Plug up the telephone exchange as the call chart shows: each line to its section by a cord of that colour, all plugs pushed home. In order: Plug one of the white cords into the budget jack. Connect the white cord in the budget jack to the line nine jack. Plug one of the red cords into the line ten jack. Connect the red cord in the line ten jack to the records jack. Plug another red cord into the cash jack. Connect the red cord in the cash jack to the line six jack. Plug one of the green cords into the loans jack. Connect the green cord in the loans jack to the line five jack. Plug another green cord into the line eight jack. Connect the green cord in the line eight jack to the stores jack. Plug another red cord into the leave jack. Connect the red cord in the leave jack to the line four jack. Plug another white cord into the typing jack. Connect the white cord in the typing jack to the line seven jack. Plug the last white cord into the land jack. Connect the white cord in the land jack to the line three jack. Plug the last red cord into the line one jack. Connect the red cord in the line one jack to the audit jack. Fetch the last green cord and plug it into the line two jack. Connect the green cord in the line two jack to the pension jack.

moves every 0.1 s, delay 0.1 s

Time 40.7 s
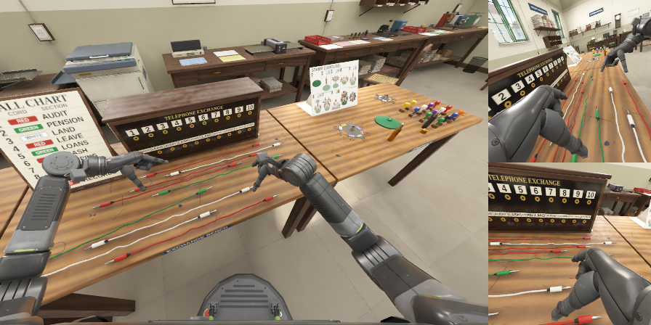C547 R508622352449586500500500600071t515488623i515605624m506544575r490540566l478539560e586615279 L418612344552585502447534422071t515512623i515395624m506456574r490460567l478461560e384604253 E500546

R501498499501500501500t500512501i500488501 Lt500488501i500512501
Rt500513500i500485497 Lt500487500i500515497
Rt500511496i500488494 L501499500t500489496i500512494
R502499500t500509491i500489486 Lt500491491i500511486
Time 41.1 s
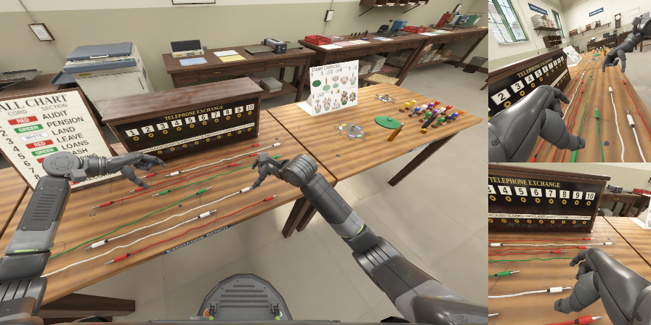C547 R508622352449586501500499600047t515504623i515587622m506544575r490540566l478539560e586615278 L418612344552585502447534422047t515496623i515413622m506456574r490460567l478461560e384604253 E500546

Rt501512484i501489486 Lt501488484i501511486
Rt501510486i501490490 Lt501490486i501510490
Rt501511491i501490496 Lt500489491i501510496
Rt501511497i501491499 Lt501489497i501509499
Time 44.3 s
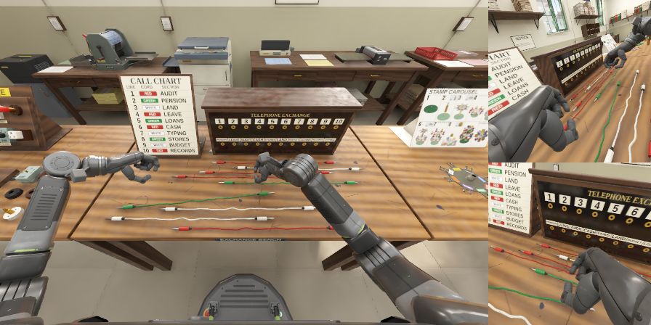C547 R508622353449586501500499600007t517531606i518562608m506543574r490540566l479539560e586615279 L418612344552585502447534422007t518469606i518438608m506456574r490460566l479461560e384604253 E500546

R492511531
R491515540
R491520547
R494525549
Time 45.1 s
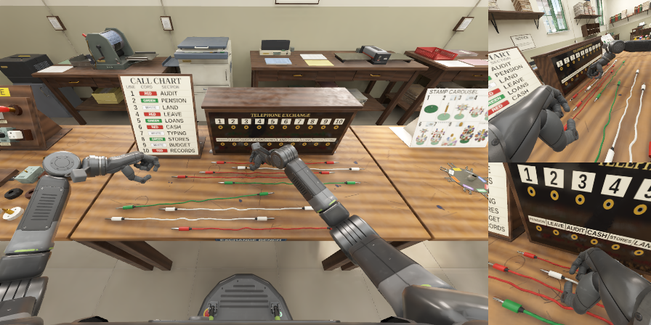C547 R506640381449586500500501600007t517531606i518563608m506543574r490540566l479539560e573611291 L418612344552585502447534422007t518469606i518438608m506456574r490460566l479461560e385604253 E500546

R506508503
hold
hold
hold
R492506502
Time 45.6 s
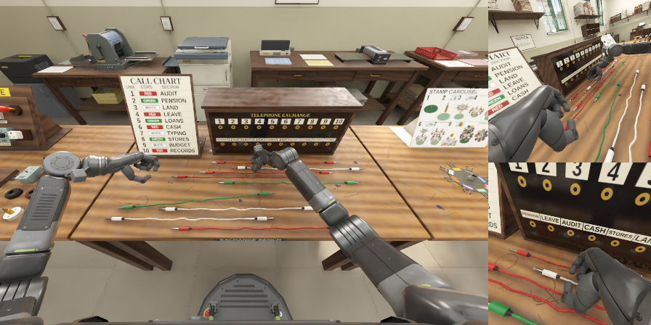C547 R507643382449586500500500600007t517531606i518563608m506543574r490540566l479539560e573611291 L418612344552585502447534422007t518469606i518438608m506456574r490460566l479461560e385604253 E500546

R485513505500500499500
R483516505
R488515504
R495514502
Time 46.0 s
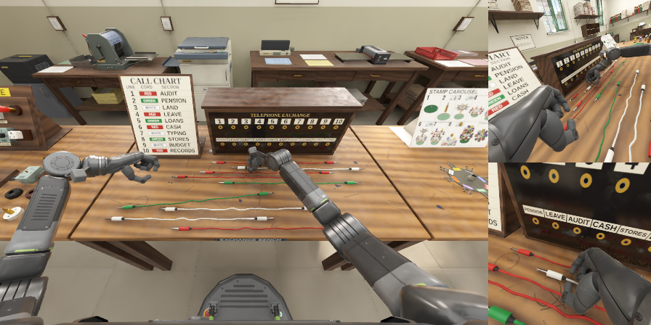C547 R501648384450586500500500600007t517531606i518563608m506543574r490540566l479539560e567611292 L418612344552585502447534422007t518469606i518438608m506456574r490460566l479461560e385604253 E500546

R500512500
R501508499
R501505498
Rt500505500i500496500
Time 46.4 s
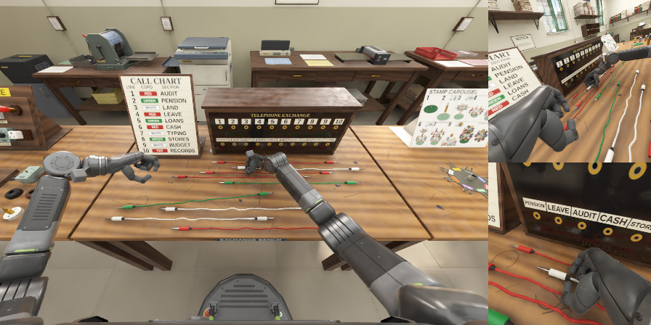C547 R500651385449586500500500600007t518531606i518563607m506543574r490540566l479539560e565611293 L418612344552585502447534422007t518469606i518438608m506456574r490460566l479461560e384604253 E500546

hold
Ri500495500
Ri500495500
Ri501495500
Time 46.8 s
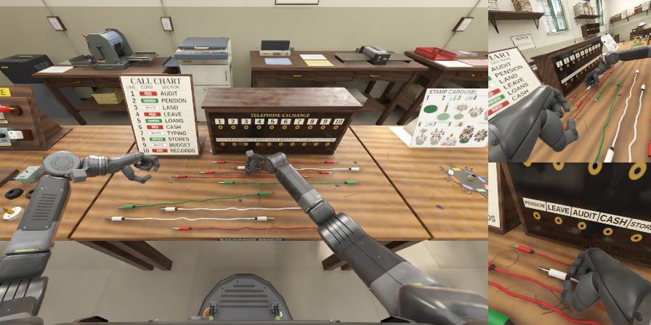C547 R500651385449586501500499600002t519534607i518560608m506543574r490540566l479539560e565611293 L418612344552585502447534422007t518469606i518438608m506456574r490460566l479461560e385604253 E500546

Rt499501500i501495500
Rt499497500i501495500
Ri500495500
R501504498500500500500t499501499i500499499l500500499
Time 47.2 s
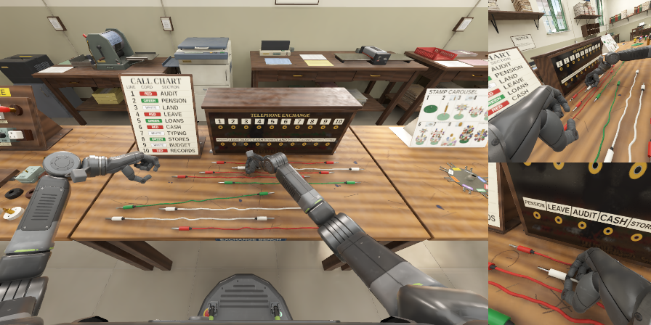C547 R500651385450586501500500600000t519534606i519554608m506543574r490540566l479539560e565611293 L418612344552585502447534422007t518469606i518438608m506456574r490460566l479461560e385604253 E500546

Rt499506498i500497498m500500498r500500498l500500498
Rt500509497i501494496m500500497r500500497l501500497
Rt500509497m500500497r500500497
R502502499i501493497m500500497r500500497l501501497
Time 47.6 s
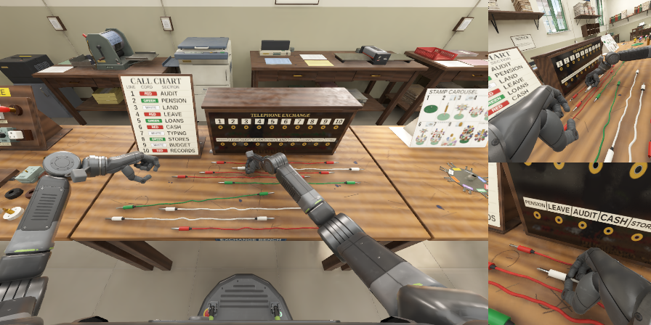C547 R500651385449586501500499600000t519536605i519553607m506543572r490540564l479539558e565611292 L418612344552585502447534422007t518469606i518438608m506456574r490460566l479461560e385604253 E500546

R502498499m500500497r500500497
R502493500m500500497r500500497l500500498
R501486500t500509496i502492496m500500497r500500497l500500498
R501479500t500506497i501494497m500500497l500500498
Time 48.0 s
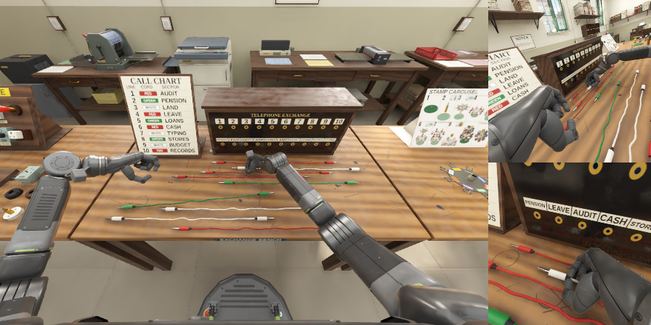C547 R501650385450586500500500600000t518536606i519553608m506544568r490540560l479540555e566611292 L418612344552585502447534422007t518469606i518438608m506456574r490460566l479461560e385604253 E500546

R501474499t500504498i500496498m500500497r500501497l500501498
R501478499m500500497r500501498
R501487499m500501498r500501499l500501499
Rr499502500
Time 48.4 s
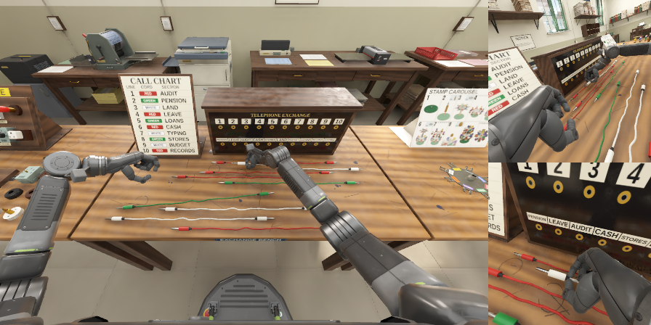C547 R501641385450586501500500600000t518536606i519553608m507544564r490541557l478541552e567610293 L418612344552585502447534422007t518469606i518438608m506456574r490460566l479461560e385604253 E500546

hold
hold
R504497487499506500500t500506497i501495497e507506492 L504499499
R509494474498512500500i501494497r500500499 L507499499
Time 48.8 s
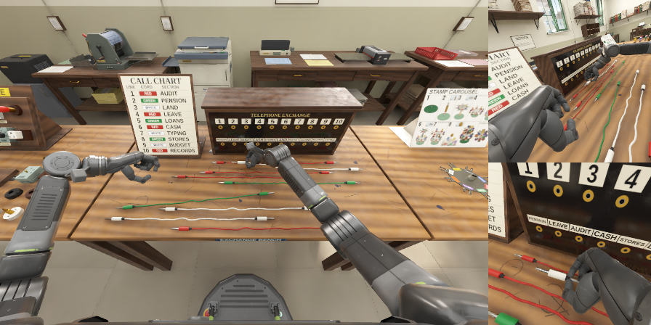C547 R501641383450586501503500600000t517536606i519553608m506545564r490543557l478541552e568610292 L419612344552585502447534422007t518469606i518438608m506456574r490460566l479461560e385604253 E500546

R515491459497519499500t501507497m500500499l500501499 L511498499
R520488451496525499500t501508496i501493496r500501499 L513498499
R523486447495530499500t501510496i502492495 L515498499
R528486451495532499500t501511495i502490494 L517499500
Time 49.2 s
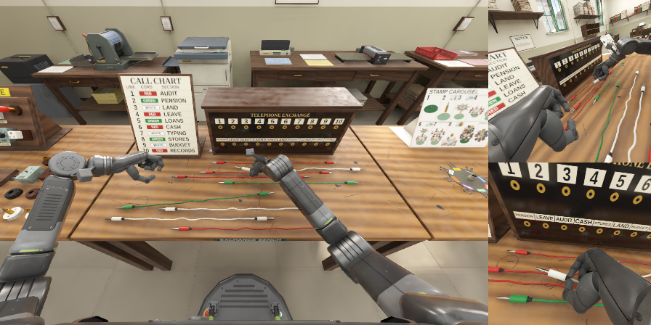C547 R509637365453587513536505593000t518536606i519553608m507545563r490543556l478542551e571620279 L423612344552585502447534422007t518469606i518438608m506456574r490460566l479461560e385605253 E500546

R533487462494535499500t502512494i502489493e498510482 L520499500
R539489476494537499500t502513493i501488492e499502496 L522499501
R543491490493538498500t502514492i502487491e493498506 L524499501
R545493500493538498500i503487492m500501500r500500499e486497511 L525499501
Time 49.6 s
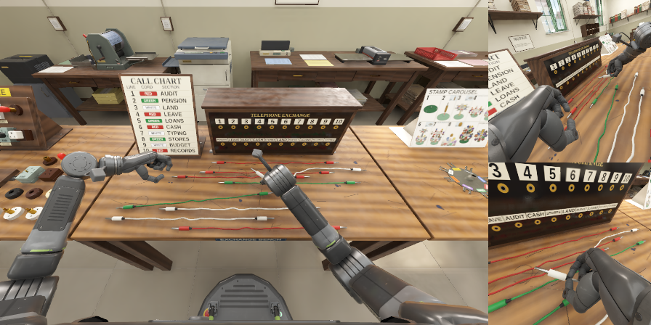C547 R524632355465590528577510563000t517537606i519552608m507544563r490543556l478542551e570623274 L432612344552585502447534422007t518469606i518438608m506456574r490460566l479461560e388607255 E500546

R545493506493539498500e483494516 L525499501
R546493510493538498500e480493519 L524499500
R546494516494536498500e463494517 L522498500
R544497522494533498500e454492518 L520499500
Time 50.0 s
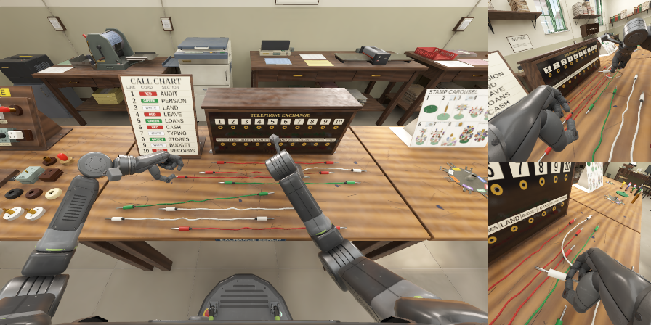C547 R544630360484593534598512514000t517537606i519552608m507545563r490543556l478542551e561621280 L441612345552585502447534422007t518469606i518438608m506456574r490460566l479461560e390609256 E500546

R535502529495525499500e466485524 L518499501
R526505537497515499500 L516499500
R519507542499507499500 L513499500
R515507542 L511499499
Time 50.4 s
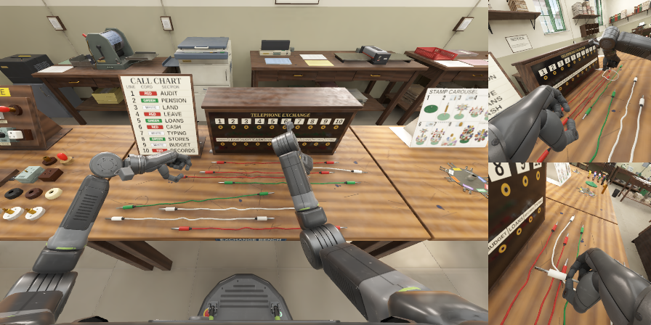C547 R555632374493595532599511488000t517537606i519552608m507545563r490543556l478542551e552613291 L448612345552585502447534422007t518469606i518438608m506456574r490460566l479461560e392610257 E500546

R510506535 L508499499
R506504524 L506498499
R503501512
Rt502512493i502489493
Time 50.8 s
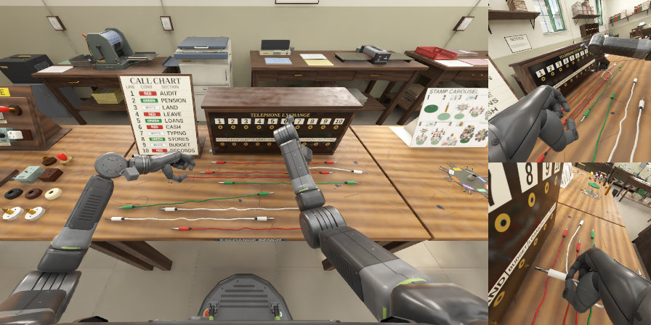C547 R558634385494595531599510488000t517537606i519552608m507545563r490543556l478542551e551606297 L450612345552585502447534422007t518469606i518438608m506456574r490460566l479461560e393610258 E500546

R501499500t501508496i501492496m500500499
Rt501507497i501494497
hold
hold
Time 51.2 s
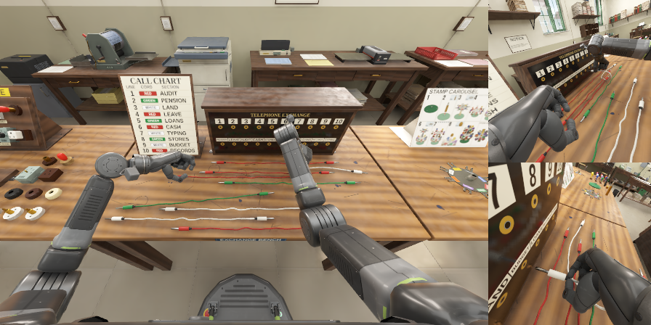C547 R558634385494595532599510488000t517537607i519553609m507545562r490543556l478542551e551606298 L450612345552585502447534422007t518469606i518438608m506456574r490460566l479461560e393610258 E500546

R501499505502499500500m500500501
R501498510504497500500
R501498508
hold
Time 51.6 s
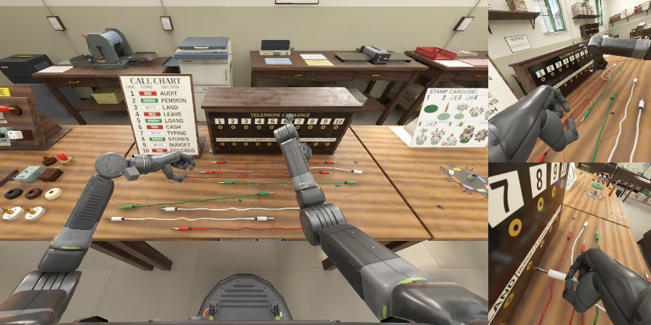C547 R558634388493594535599511491000t517537607i519553609m507545563r490543556l478542551e552606298 L450612345552585502447534422007t518469606i518438608m506456574r490460566l479461560e393610258 E500546

L501499499
hold
hold
R501498499504498499500
R502497499507497499500
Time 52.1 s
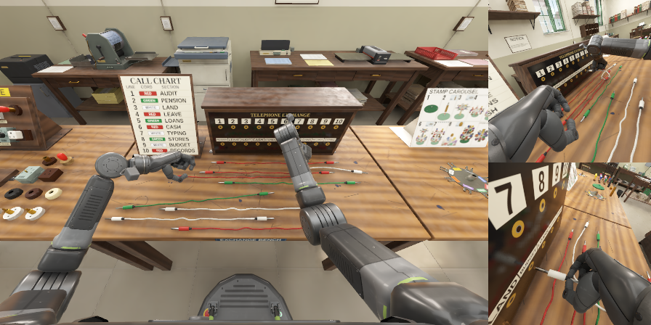C547 R558633388493593537599510492000t517537607i519553609m507545563r490543556l478542551e552606298 L450612345552585502447534422007t518469606i518438608m506456574r490460566l479461560e393610258 E500546

R502498499506498499500
hold
hold
hold
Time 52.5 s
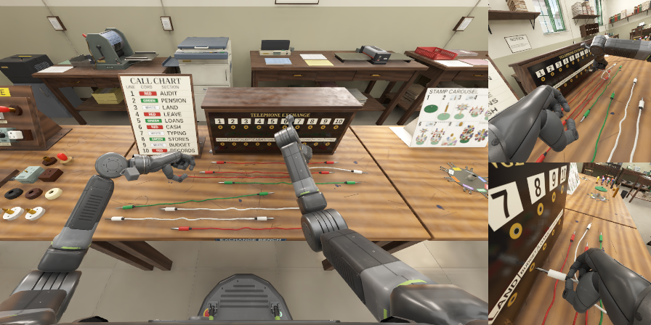C547 R558633389493591541599510495000t517537607i519553609m507545563r490543556l478542551e553609296 L450612345552585502447534422007t518469606i518438608m506456574r490460566l479461560e393610258 E500546

R501499503500501501500
R501498506
R501498507
R501499507
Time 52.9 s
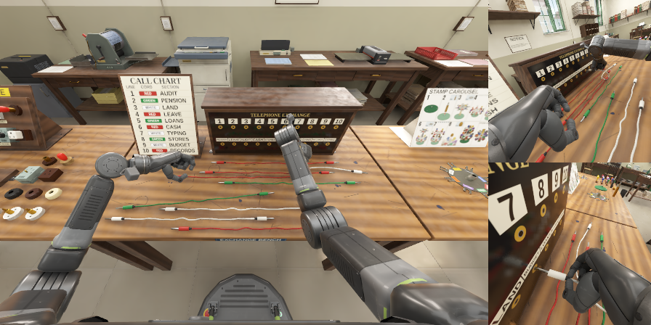C547 R558633391493591541599511494000t517537607i519553609m507545563r490543556l478542551e552607297 L450612345552585502447534422007t518469606i518438608m506456574r490460566l479461560e393610258 E500546

hold
hold
hold
R501499499
hold
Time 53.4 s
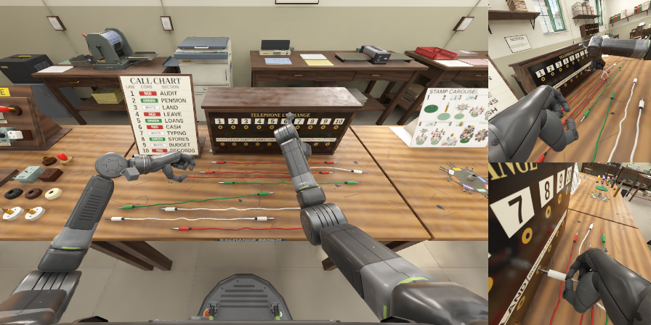C547 R558633392493591541599511494000t517537607i519553609m507545563r490543556l478542551e552606298 L450612345552585502447534422007t518469606i518438608m506456574r490460566l479461560e393610258 E500546

R501499501
R501499503
R500499505
R500498507
R499498509501500500500t502509496i502492495
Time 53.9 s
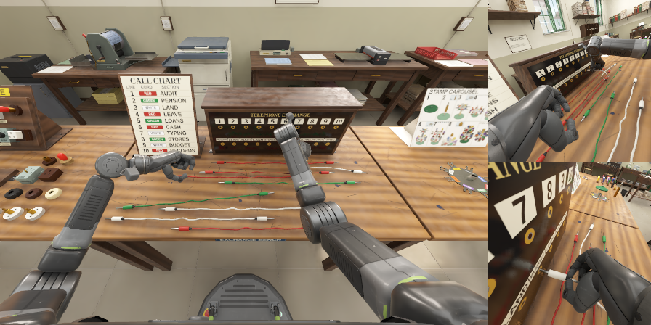C547 R558633394493591541599511494000t516537607i519553609m507545563r490543556l478542551e551604300 L450612345552585502447534422007t518469606i518438608m506456574r490460566l479461560e393610258 E500546

R499498512t502510495i502490494e503489509
R499499512t502511494i501489493e504487510
R500496514t502512493i500488492e504486511
R500497515t503513493i502487492e501486510
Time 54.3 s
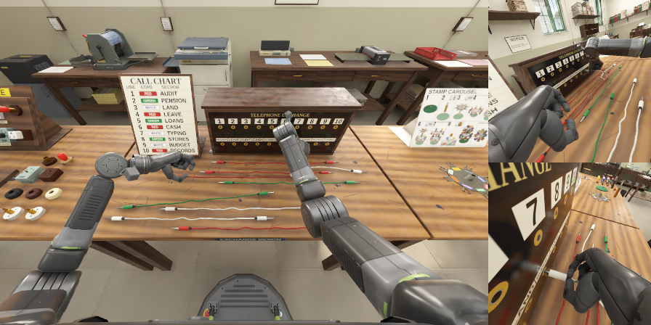C546 R558633397493591541599510493000t516537606i520553608m507545563r490543556l478542551e552600304 L450612345552585502447534422007t518469606i518438608m506456574r490460566l479461560e393610259 E500546

R500498516t503514492i502486491e499486510
R500498512
hold
hold
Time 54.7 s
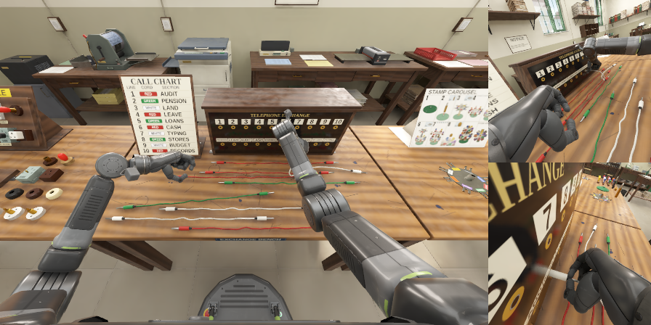C546 R558633400493591541599510493000t515538606i519553608m507545563r490543556l478542551e553598306 L450612346552585502447534422007t518469606i518438608m506456574r490460566l479461560e393611259 E500546

hold
R501499505
R501500502t504513493i503487492
R501501501t503509495i501492494m500499502r500499502l500499501
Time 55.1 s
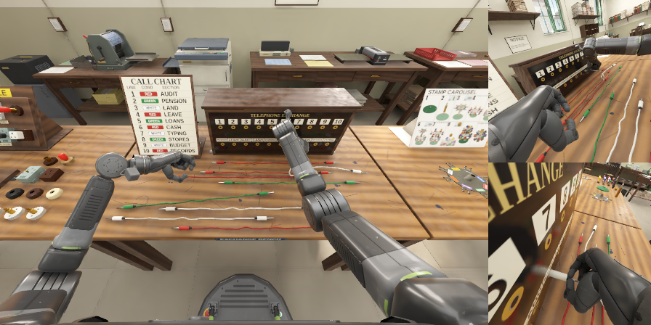C546 R558633399493591542599511493000t515537606i519553608m507545563r490543556l478542551e553599305 L450612345552585502447534422007t518469606i518438608m506456574r490460566l479461560e393610259 E500546

R501500500t502501499i500502498m500497505r500499504l501498505
R501500499t502494502i499509500m500500507r500498508
R502498498t502493502i499509500m500500505r500499505
R502494491t502493502i499507501m500500503l500500502 L502499499
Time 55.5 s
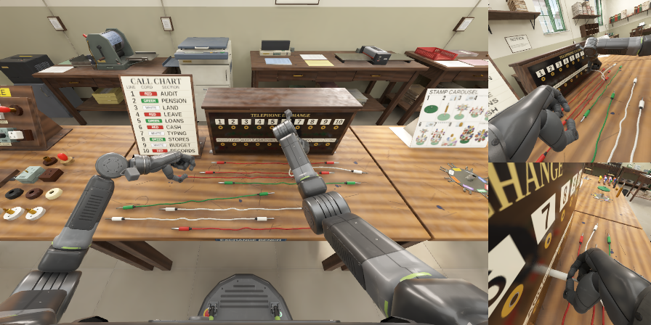C547 R558633398493591542599511494002t517535606i518559607m507544569r490541562l478540555e553600303 L450612345552585502447534422007t518469606i518438608m506456574r490460566l479461560e393610258 E500546

R502489483t500498500m500500502r500500502l500500502 L504500499499499500500
R502488473500498500500t500500499i500500501m500500504 L505501498498497500500
R502489465500496500500i500499500r500500502l500500502 L505502498497496501500
R502489453500493500500 L506503499497496501500
